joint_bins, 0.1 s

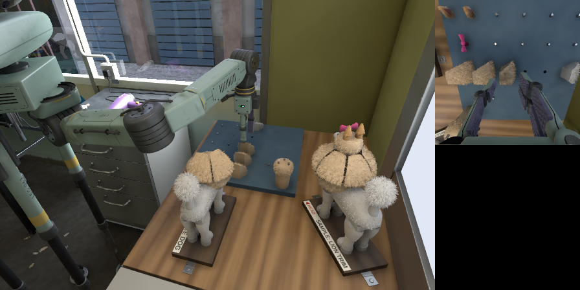R joints 39 101 -84 87 -80 97 -109, 782 53 114, 0 0 -100, 37 93 0, 44. Torso joints 619. Base. Camera 664 -747 631, 2 82 -57, 100 -7 -7

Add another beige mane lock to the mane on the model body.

128 127 127 128 127 127 128 94 128 128 128 128
